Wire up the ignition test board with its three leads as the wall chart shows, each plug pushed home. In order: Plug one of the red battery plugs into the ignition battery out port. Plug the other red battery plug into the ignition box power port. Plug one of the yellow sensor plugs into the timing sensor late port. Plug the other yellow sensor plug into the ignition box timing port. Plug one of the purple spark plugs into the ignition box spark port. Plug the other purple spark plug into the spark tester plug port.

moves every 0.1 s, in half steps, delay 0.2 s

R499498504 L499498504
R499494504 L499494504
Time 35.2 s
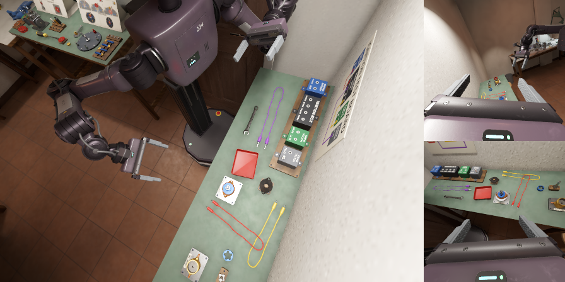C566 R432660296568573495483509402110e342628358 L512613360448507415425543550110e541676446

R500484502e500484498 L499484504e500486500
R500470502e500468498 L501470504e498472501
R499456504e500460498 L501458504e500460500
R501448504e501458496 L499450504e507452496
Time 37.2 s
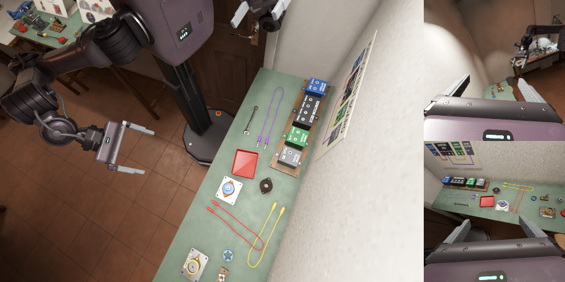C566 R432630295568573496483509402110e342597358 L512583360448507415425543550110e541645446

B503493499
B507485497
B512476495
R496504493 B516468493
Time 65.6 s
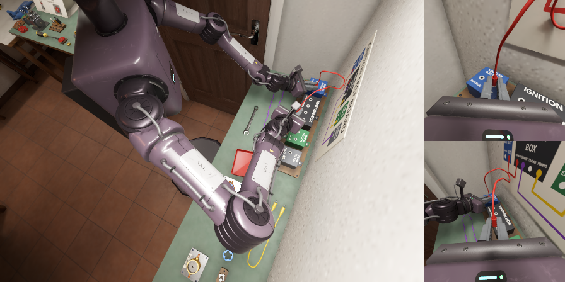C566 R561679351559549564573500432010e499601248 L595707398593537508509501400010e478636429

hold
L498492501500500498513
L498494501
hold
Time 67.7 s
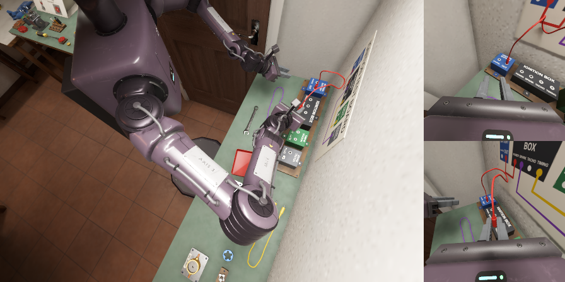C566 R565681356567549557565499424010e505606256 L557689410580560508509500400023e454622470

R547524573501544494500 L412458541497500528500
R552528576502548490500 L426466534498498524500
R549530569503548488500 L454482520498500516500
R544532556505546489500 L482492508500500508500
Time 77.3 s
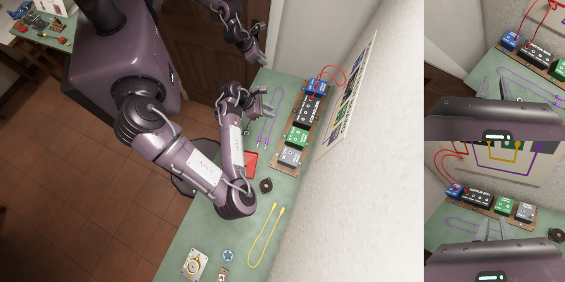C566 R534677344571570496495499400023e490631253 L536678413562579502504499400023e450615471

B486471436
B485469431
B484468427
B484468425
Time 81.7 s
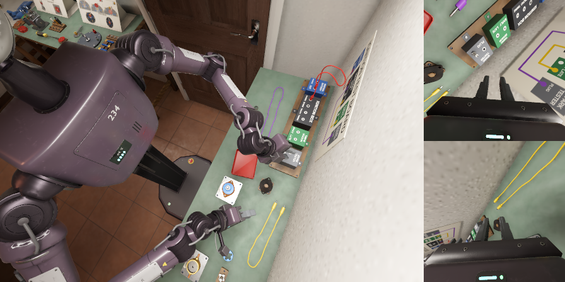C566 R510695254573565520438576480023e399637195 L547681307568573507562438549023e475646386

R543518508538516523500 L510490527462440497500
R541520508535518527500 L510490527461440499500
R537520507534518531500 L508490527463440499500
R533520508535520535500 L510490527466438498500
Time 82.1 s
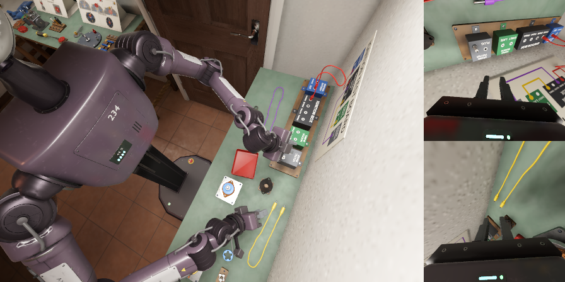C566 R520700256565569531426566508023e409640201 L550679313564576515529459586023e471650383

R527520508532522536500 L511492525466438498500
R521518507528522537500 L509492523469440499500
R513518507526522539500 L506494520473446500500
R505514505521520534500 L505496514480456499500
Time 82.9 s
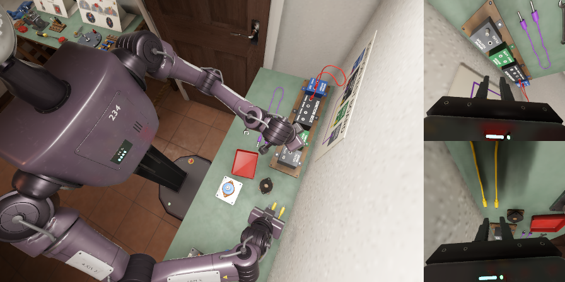C566 R530708259538581545415512551023e430639215 L554677322547584526454498589023e472653375

hold
R496500499500500500500
hold
hold
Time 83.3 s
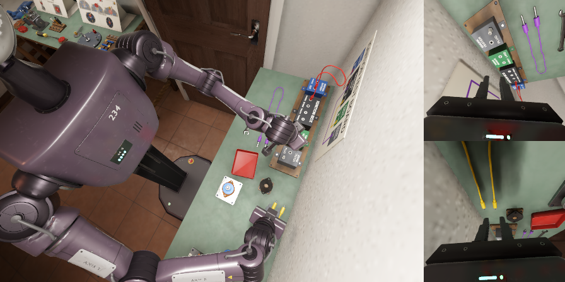C566 R530708259536582545415509552023e431639216 L554677322546585527450500586023e472653375

hold
L498498500
R497496497 L499498498
hold
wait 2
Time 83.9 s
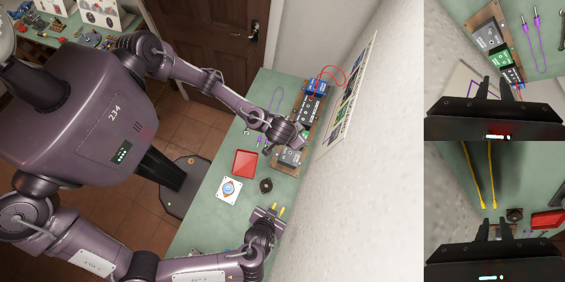C566 R530708259536582545415509553023e431639215 L554677322546585527450500587023e472653375

R500508502
R501518506
R505530512
R508540516
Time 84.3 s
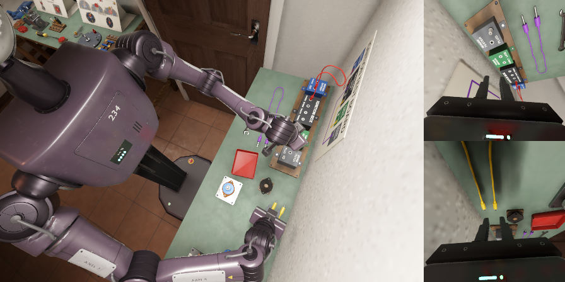C566 R530710259536582545415509553023e432639217 L554677322546585527450500587023e472653375

R507542514
R504540509
R501532504
R498526501
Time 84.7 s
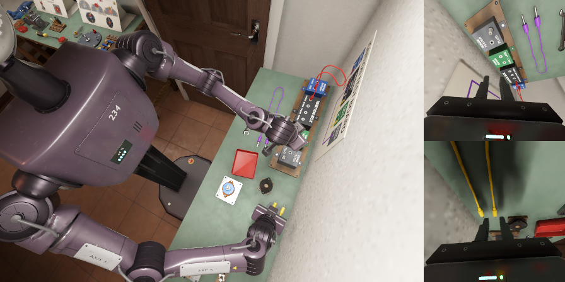C566 R532719262536582545415508552023e436640223 L555677322546585527450500587023e472653375

R496516501
R496508499
R498502500
hold
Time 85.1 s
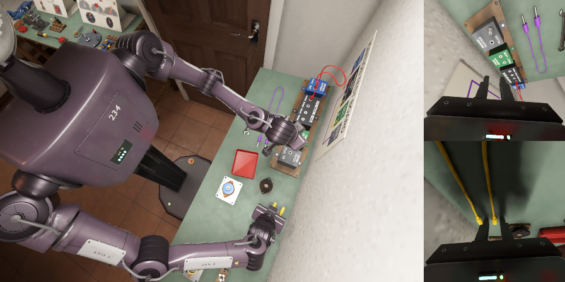C566 R532724262536582545415508552023e437640225 L554677322546585527450500587023e472653375

hold
hold
R498500501500502500477
hold
R498498501500500498500
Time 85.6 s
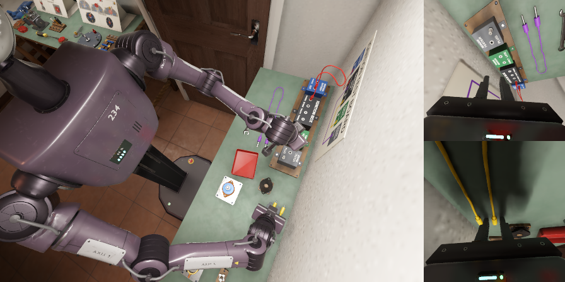C566 R532724262536582545415508553023e437640225 L554677322546585527450500587023e472653374

hold
R498498501
hold
hold
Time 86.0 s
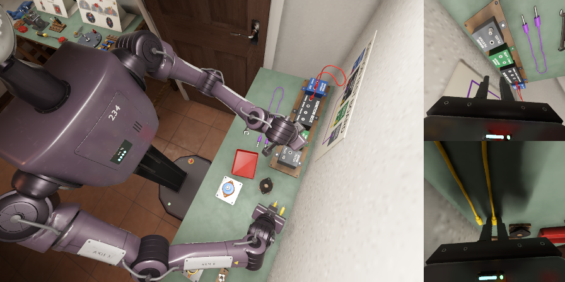C566 R533724263537581545415509553010e437640225 L554677322546585527450500587023e472653374

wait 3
R494486501
R489472502
R471454501
R448440504500502502500 L496498499
R422438506499506504500 L494500492
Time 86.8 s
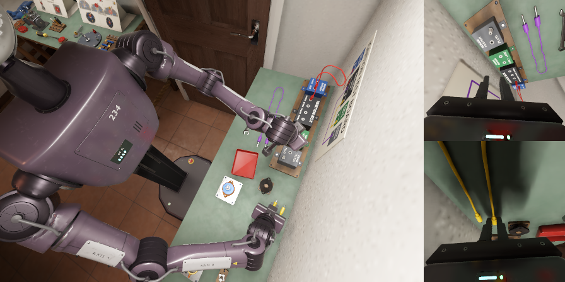C566 R531720263537581545416509553010e433641221 L555677322546585527450500587023e472653375

R403442510499510506500 L490506481499502498500
R391448511498514508500 L485518459497504493500
R388454513498514510500e427506462 L480530438498506491500
R390460513498512510500e434498466 L474536418498508489500
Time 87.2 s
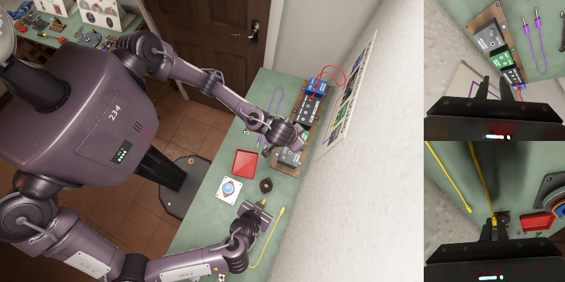C566 R513707265537583542419507558010e415646210 L553678319547584526451501587023e473653374

R391464511498512508500 L470542402496510489500
R391466511498512508500 L465544395496510489500
R390466513498512508500 L459540394496512489500
R388464515498514508500 L458534400496512491500
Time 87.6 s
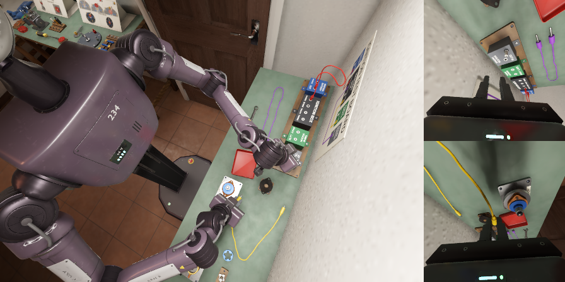C566 R489698267536586536425504566010e399645203 L548687300556580521457506590023e479650368

R386464514498514508500 L457534404497512493500
R390462515498514508500 L455532403499514496500
R398464513498512508500 L455532405500518498500
R426472509499510506500e485476478 L457534414501520502500
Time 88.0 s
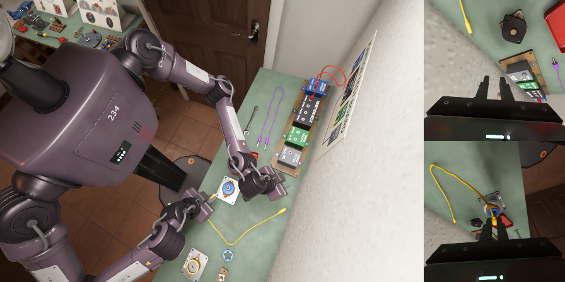C566 R465690270535588531432501573010e386641198 L539696277562577515465510593023e484648355

R455482508499506504500e503474478 L462536427503520507500
R480492506e509486488 L474534453501518513500
Re505496495 L487532476503516515500
L496524493504510511500
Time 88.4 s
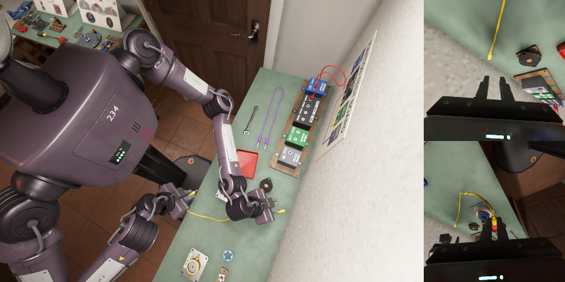C566 R451684271534590528437500578010e384637194 L530703259562578508479507597023e480649343

L498514500501506506500
L500506502499504504500
hold
hold
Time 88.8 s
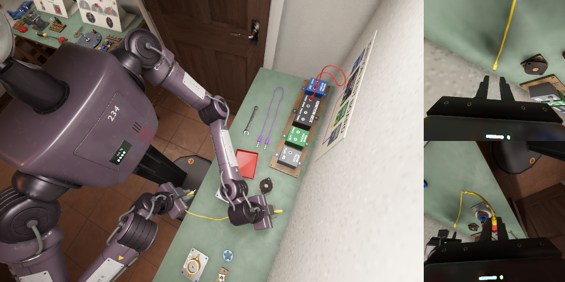C566 R451684271534590528437500577010e384637194 L530708257556582505485504599023e477651341

hold
hold
hold
R499500506 L501498506
hold
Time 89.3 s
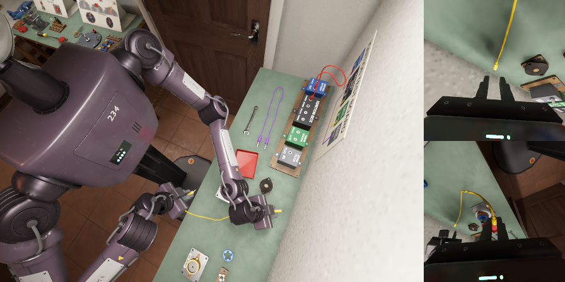C566 R451684271534590528437500577010e384637194 L530708257556583505485504599023e477651341

L499498504
hold
hold
L503506503500502500500
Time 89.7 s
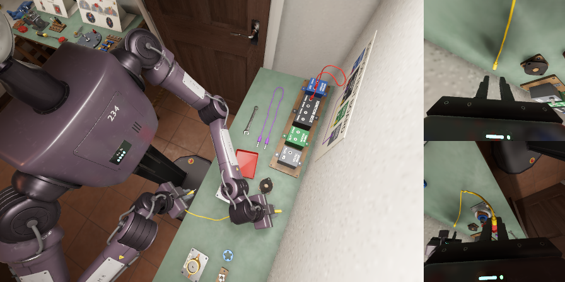C566 R451684272534590528437500577010e384637194 L530708257556583505485504599023e477651342

L508516502500504500500
L514528503500508500500e506496499
L519538505500512498500e506494499
L519542505500510500500e501496494
L513538505500506500500
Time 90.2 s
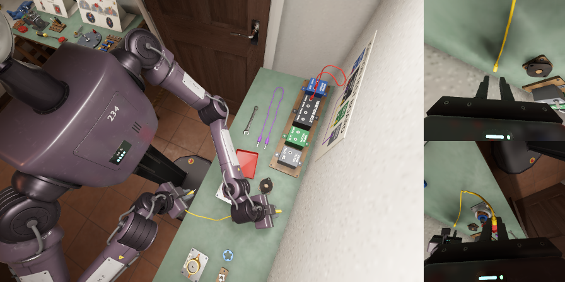C566 R451684272534590528437500577010e384637194 L533713257556583503490504599023e478651342

L507530504
L501524502
L500516502
L500508502
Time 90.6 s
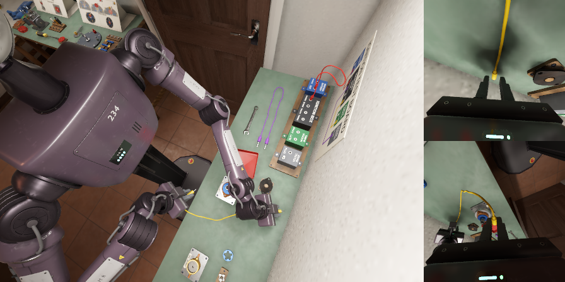C566 R451684272534590528437500577010e384637194 L535722258557582501494503600023e478651340

L500502502
hold
hold
L500498502500500500477
L501496502
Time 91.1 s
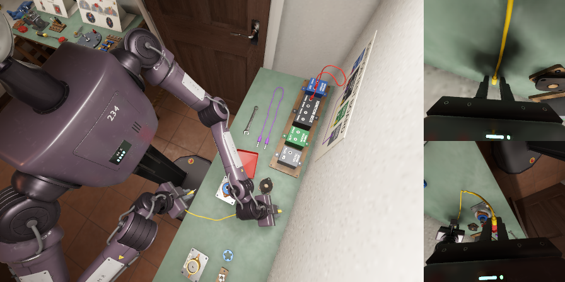C566 R451684272534590528437500577010e384637194 L535723257557582501494503600023e477651339

hold
R499498504 L499498504
hold
hold
hold
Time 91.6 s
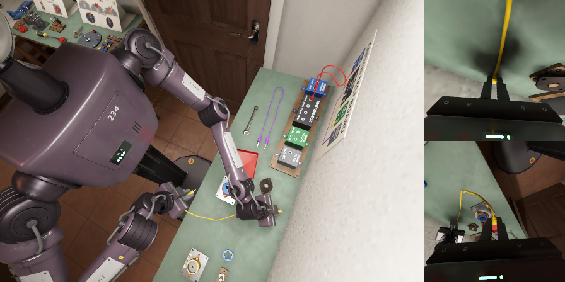C566 R451684272534590528437500577010e384637194 L536723257557582501494503600010e477650340

R507498497 L499490504
R516498493 L499480504
R530498485e525486489 L500468508
R547496476499498498500e530480485 L503456513500504500500
R559494469494492492500e527484490 L505448522505514503500
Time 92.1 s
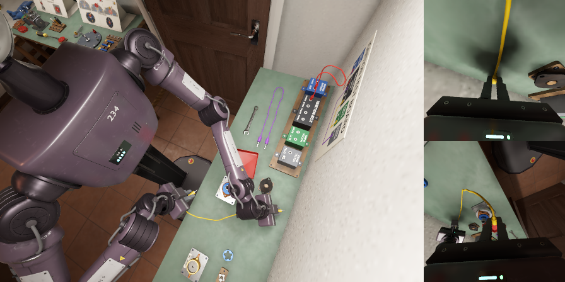C566 R453684270534590528437499577010e387636193 L536720258557582501494503600010e478651342

R566494466487484487500 L507444530511526505500
R566494466478472478500 L507446539517544506500
R564494466473462473500 L510450544523558506500
R557494468471458475500 L510456544528564503500
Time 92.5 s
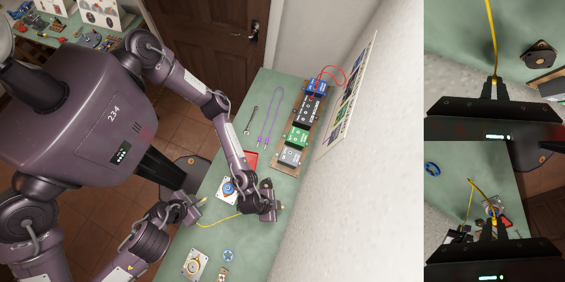C566 R467683263538589525430510571010e392633191 L537709263554584497509498600010e479652352

R552494471469458476500 L509462541531566501500
R547496474468458478500e512500501 L511468542531566499500
R543496475469458482500e512500501 L511470540530566497500e510492519
R540496477469458484500 L509472539530566495500e516486518
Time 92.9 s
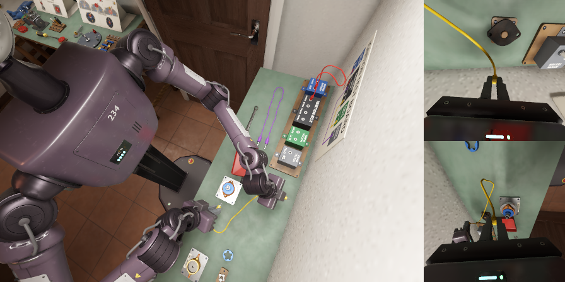C566 R480683256547586519416537540010e394632191 L539700272549586490555478580010e477653360

R538494480469456484500 L507472539530566495500e519484515
R535494482469456484500 L508476537530566495500
R533496481469458484500 L508476535530566493500
R531496483470458487500 L506478534531564491500
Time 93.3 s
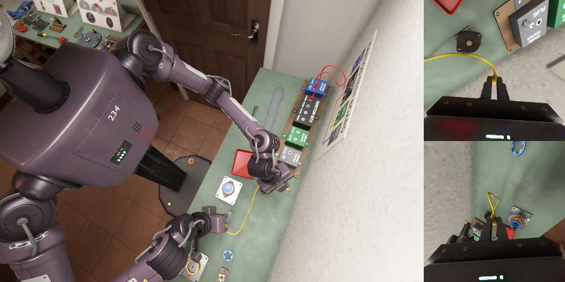C566 R489682250552584515415552501010e397630190 L542694280546587485585461536010e481649365

R531496483470458489500 L507478532529564490500
R528496484468458488500 L507478530529566490500
R528496484468460488500 L505480530529566490500
R526496486468460488500 L505480530529566488500
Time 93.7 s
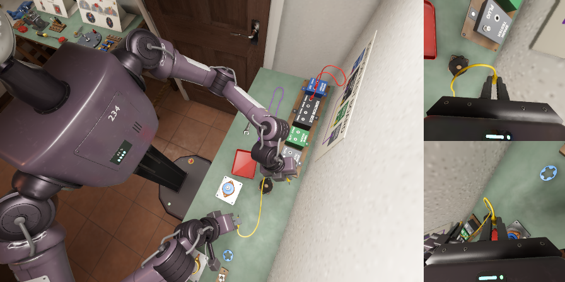C566 R497681246555582513426555462010e400628189 L544689287544588483586453481010e487642371

R526496486467458490500 L506478528529566488500
R524496485469458491500 L504480526529566488500
R524496485469460491500 L504482526529564488500
R522496485467460490500 L504482526528564486500
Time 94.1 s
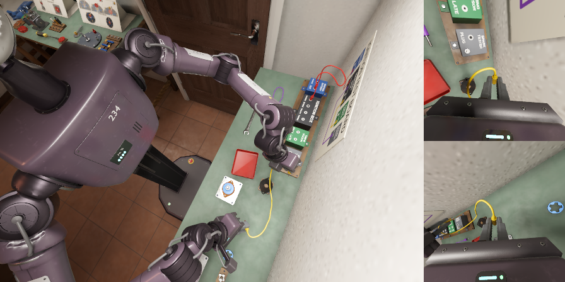C566 R503681243557581511448547429010e403626188 L545685294542589481560457432010e492634378

R522496487467460492500 L505480524528566486500
R522496487469460493500 L503480521528566486500
R522496487469460493500 L504480519528566486500
R521496489469462493500 L502484519528562488500
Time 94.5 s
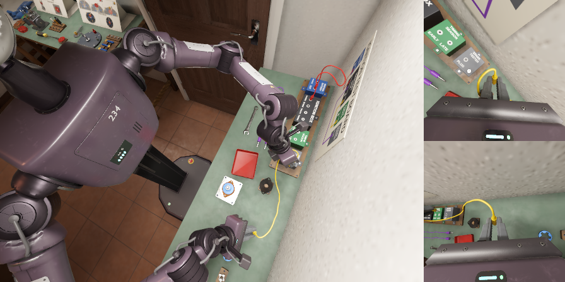C566 R509680239559580510476529407010e406623188 L547681299541589479514472405010e494628384

R517498490473466494500 L502484517524556487500
R514498491479472495500 L501486513519546488500
R510498494482478496500 L500488510516536492500
R505496497488484497500 L501492506512524495500
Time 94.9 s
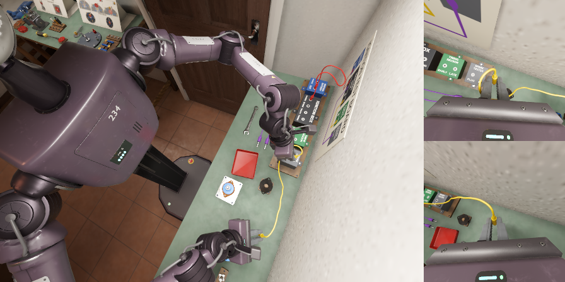C566 R514680236560579509504508400010e408621187 L548678303540589478468491406010e494623388

R500498498492490498500 L499496504505514497500
L498498501502506499500
R498498500
hold
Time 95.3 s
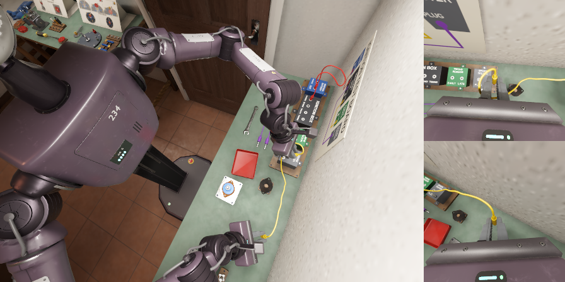C566 R515680236561579509515500401010e409620187 L548677304540589478453499412010e495622389

L498498501
R498498500
hold
R496498499 L496498499
R497498497
L496498499
hold
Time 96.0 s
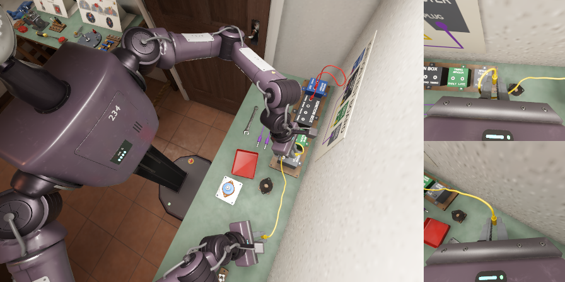C566 R515680236561579509515500401010e409620187 L548677304540589478453500412010e495622388

hold
hold
B500503504
B499513515
B497526530
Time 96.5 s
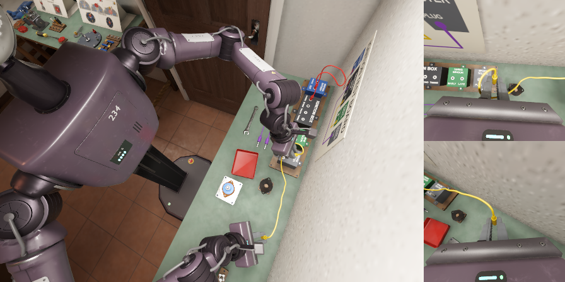C566 R515680236561579509515500401010e410620187 L548677304540589479453500411010e495622389

R501496513498500501500 B496538543
B495547552
B494550557
B494549555
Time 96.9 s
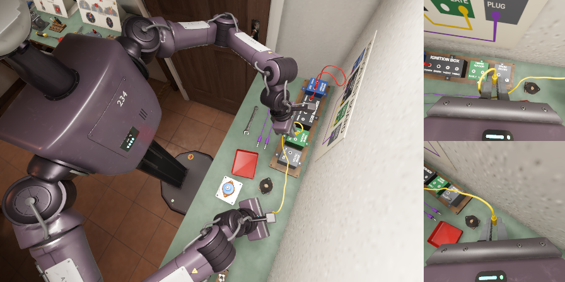C566 R528680265559579516527500404010e430620205 L553677337542589484465500406010e489622416

B495542548
B497533538
B498520524
B499507509
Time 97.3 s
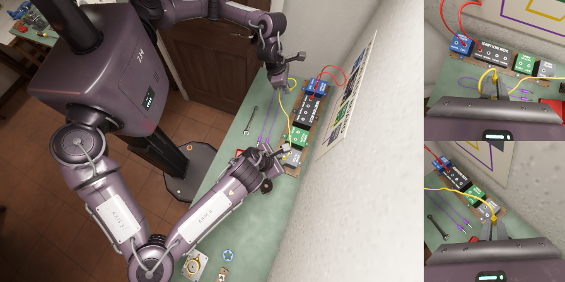C566 R539680306556579524541499409010e450619229 L553677381544589489479499402010e478622447

hold
L497498493
hold
hold
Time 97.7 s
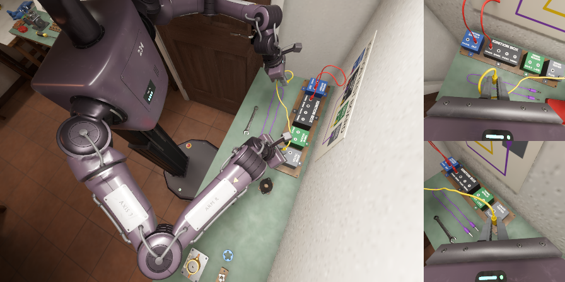C566 R540680307556579526542500409010e452619232 L552677382545589491480500402010e477622449

hold
hold
hold
hold
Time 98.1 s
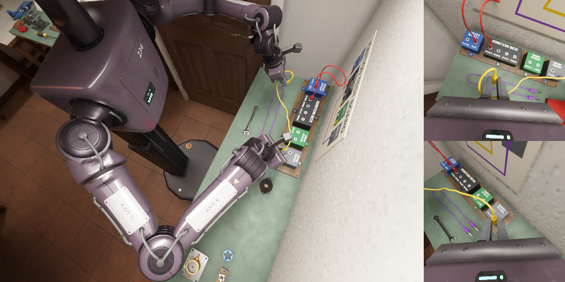C566 R540680309555579526543499409010e453620232 L552677384545589491481499402010e476622450

hold
L504504491499502496500
L512510482496506493500
L522520466493512486500
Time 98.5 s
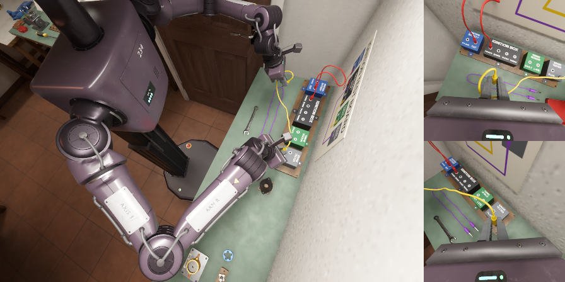C566 R540680309556579526542500409010e453620232 L553677383546588490480500402010e476622449

R498498501 L535528449489518479500
L547538431488522472500
L555542423487522466500
L552542428486522464500
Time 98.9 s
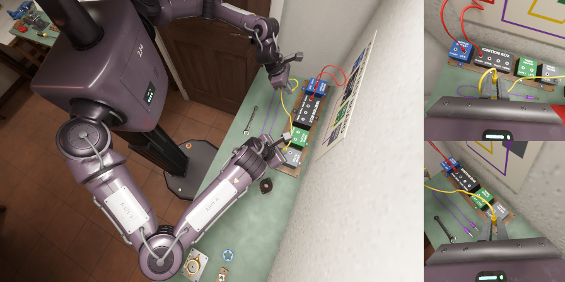C566 R540680309556579526542499409010e453620232 L561684372555580478468496405010e475626448

L545540439487520466500
L535536457490516471500
L523532471493514476500
L514522483494510482500
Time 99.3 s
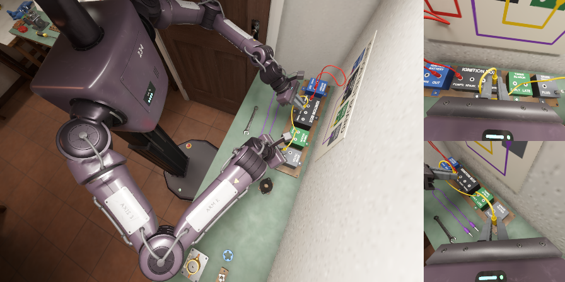C566 R540680309555579526542500409010e453620232 L571693359568564463454498411010e474633443

L506512491496506489500
L501506496
hold
hold
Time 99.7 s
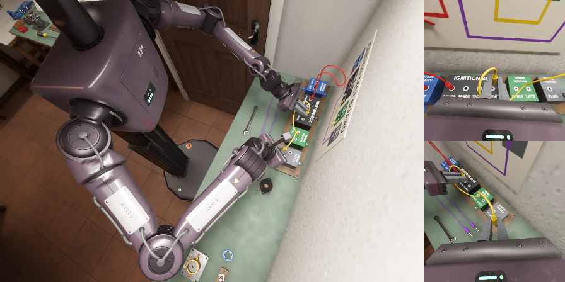C566 R540680309556579526542500409010e453620232 L574697356571556458449500414010e474635440

L497502503
L497508505
L495514503
L496514501
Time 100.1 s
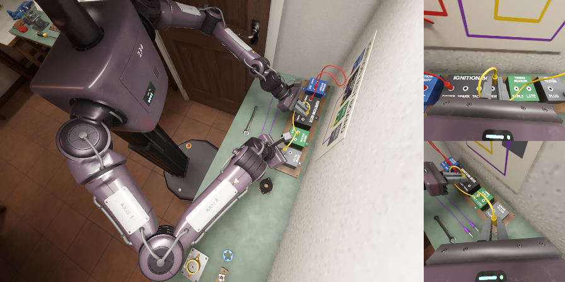C566 R540680309556579526542500409010e453620232 L574698357571556458449500414010e474635440

L498512501
L498512500
L498510500
L498508500
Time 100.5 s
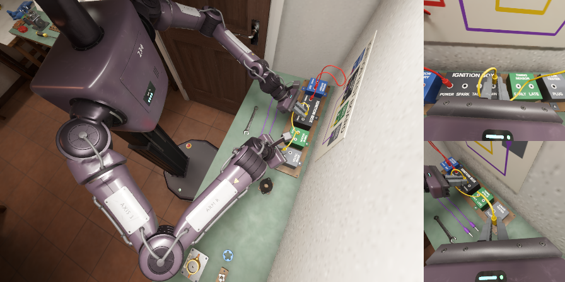C566 R540680309556579526542500409010e453620232 L573702357571556458449500414010e474637439

L496508499498500500500
L496508499
L498508501
L498510501
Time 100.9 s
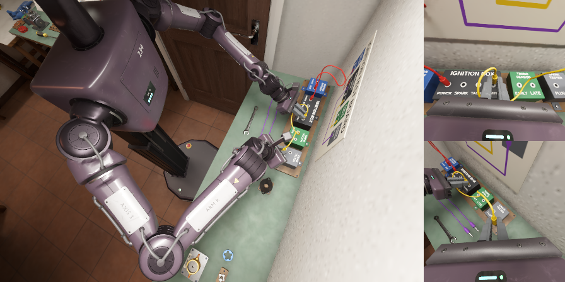C566 R540680309556579526542500409010e453620232 L574704357571556457449500414010e474637438

hold
hold
hold
L496514501501500502500
